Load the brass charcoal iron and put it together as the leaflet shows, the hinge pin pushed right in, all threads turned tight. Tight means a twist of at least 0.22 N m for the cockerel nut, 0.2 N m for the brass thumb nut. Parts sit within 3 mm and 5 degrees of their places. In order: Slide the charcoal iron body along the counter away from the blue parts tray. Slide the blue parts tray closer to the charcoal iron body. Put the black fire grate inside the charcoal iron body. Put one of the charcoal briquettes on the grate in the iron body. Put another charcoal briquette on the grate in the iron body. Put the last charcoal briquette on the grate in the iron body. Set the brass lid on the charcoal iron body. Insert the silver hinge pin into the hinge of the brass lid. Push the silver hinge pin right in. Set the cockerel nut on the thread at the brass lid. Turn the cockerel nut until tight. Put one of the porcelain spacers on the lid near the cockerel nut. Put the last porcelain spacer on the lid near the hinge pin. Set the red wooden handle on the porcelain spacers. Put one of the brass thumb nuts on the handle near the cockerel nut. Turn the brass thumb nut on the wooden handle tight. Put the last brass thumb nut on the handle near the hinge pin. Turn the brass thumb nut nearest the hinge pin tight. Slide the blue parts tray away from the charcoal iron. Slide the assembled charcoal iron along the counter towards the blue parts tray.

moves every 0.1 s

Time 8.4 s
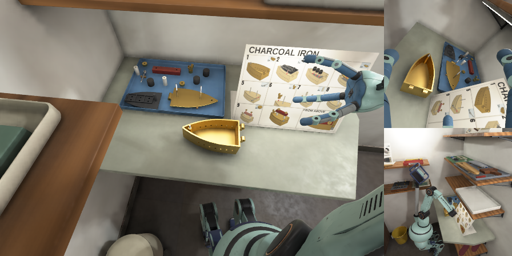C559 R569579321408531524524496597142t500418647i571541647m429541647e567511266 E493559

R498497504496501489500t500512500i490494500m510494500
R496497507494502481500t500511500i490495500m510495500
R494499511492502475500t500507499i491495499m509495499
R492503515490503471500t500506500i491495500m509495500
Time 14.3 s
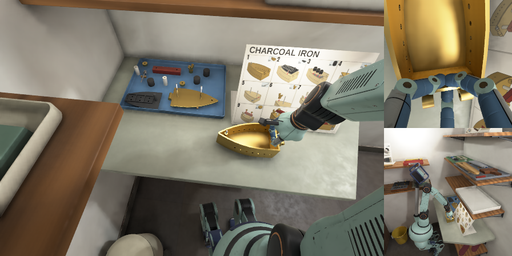C559 R576634320501598519560484579002t500490645i507499642m492503645e552507257 E493559

R539500496
R540499496
R540500496
R539500496
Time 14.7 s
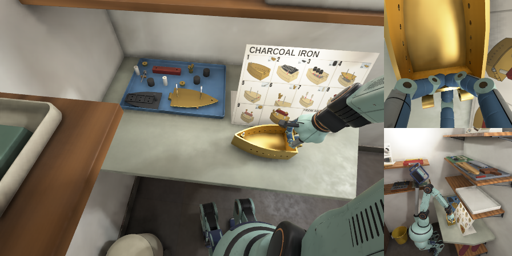C559 R589634319501598519560484579002t500490645i507498642m492503645e555508260 E493559

R536499497
R532500497
R524500498
R518499498t500513493i486496491m516492489
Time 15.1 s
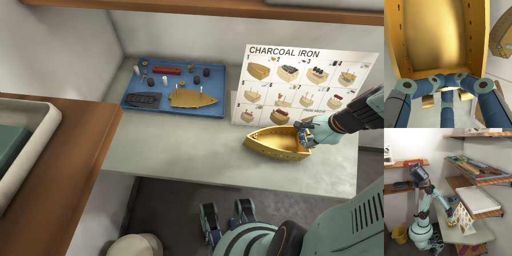C559 R601634318501598519560484579002t500489645i507498642m492503645e559509263 E493559

R513499499t500505498i495499498m506497497
R509500500t500499500i501501500m499501500
Rt500497500i503502500m497502500
Rt500496500i504503500m496503500
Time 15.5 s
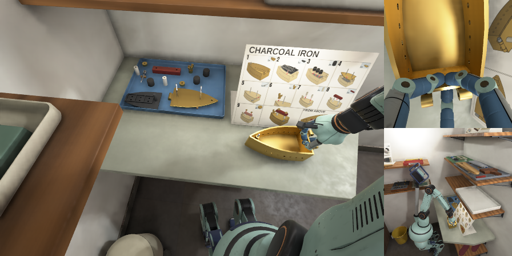C559 R602634318502598519560484579007t500486646i509498643m490504645e559509264 E493559

Rt500490500i510510502m490507501
Rt500489500i513512503m492506501
Rt500490500i513513504m494505501
Rt500494500i510512503
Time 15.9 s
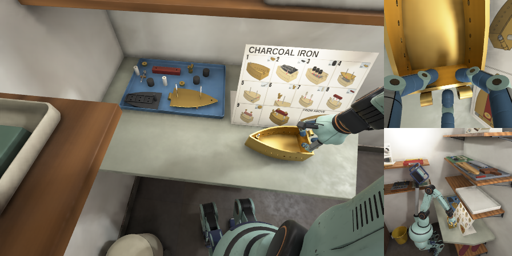C559 R603634318502598519559483579031t500474646i522510646m481510646e559509264 E493559

Rt500500501i502505502m498501501
Rt500503500i497500500
Ri496497500
Rt500502500
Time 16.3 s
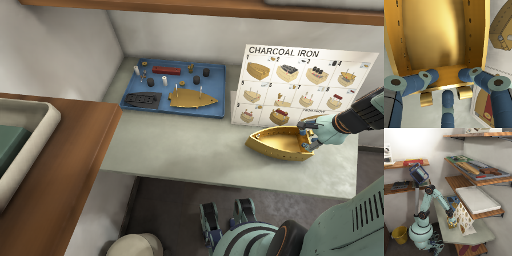C559 R603634318502598519559483579032t500476646i522512647m480511647e559509264 E493559

Ri498498500
hold
hold
R500489498
R499478496
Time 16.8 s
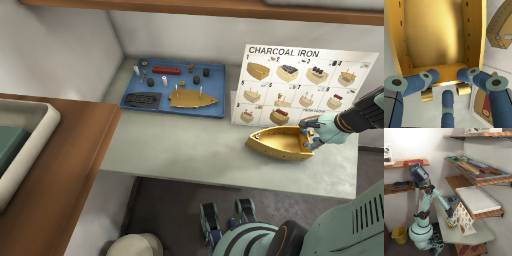C559 R603631317502598519559483579030t500477647i521511647m480511647e558509263 E493559

R495474497501499500500
R489475502502498500500
R474481511505496499500
R458487519508494498500
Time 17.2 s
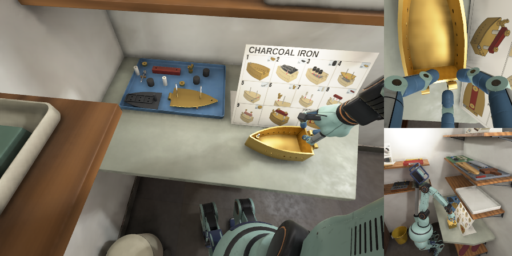C559 R594622320503597525555478580030t500477647i520511647m480511647e551506254 E493559

R448492523509493498500
R444495524509493499500
R444498523508493500500
R443499522507494500500
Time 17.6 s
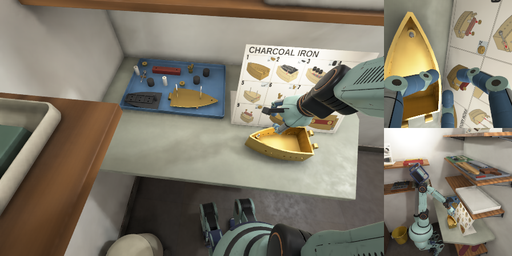C559 R570620331502593537546467582030t500477647i520511647m480511647e548505245 E493559

R442500521506494500500
R441500520504493501500
R439501520502493503500
R440502519501494503500
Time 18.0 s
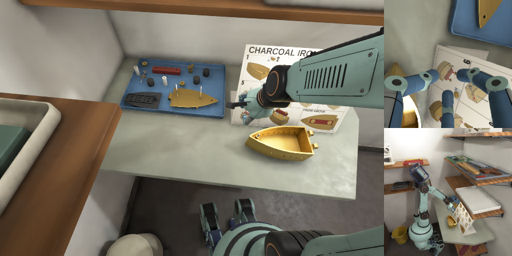C559 R545620339498591541539463584030t500477647i520511647m480511647e550505247 E493559

R439504518500493503500
R440505517500493504500
R439507517499493504500
R440509516498493504500
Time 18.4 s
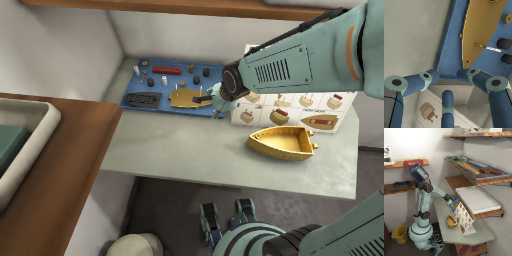C559 R519622347490591539532465588030t500477647i520511647m480511647e548507258 E493559

R440511516496493503500
R440513516494493502500
R440515516493492501500
R442517515491492501500
